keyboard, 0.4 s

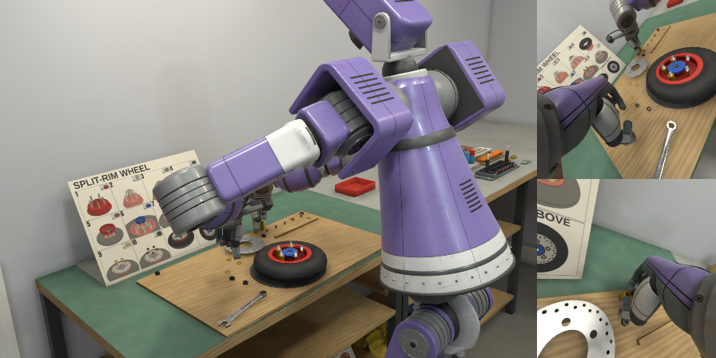R -70 687 1606, 1 100 0, -11 0 99, 4, tips 18 32 106, 18 59 107, 7 44 73, -10 40 65. L -111 587 1218, 0 100 0, 24 0 -97, 13, tips 17 -27 107, 17 -67 108, 7 -44 74, -10 -40 66. Base. Camera 709, -1 31 95, 100 5 0

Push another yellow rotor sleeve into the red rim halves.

R> d2 r16 s5 x4 thumb 1 3 -1 index 1 -4 -1 middle 0 0 -3 ring 0 0 -3 L> x1
